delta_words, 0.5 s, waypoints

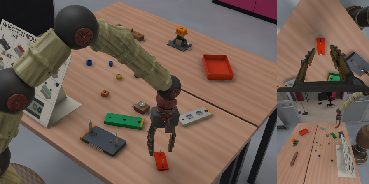R 137 1016 1002, -1 100 -1, -99 -1 -14, 58. Base. Camera 1100, 3 61 80, 100 -5 0

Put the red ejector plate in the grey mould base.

R right 8 down 60 away 6 ccw 1
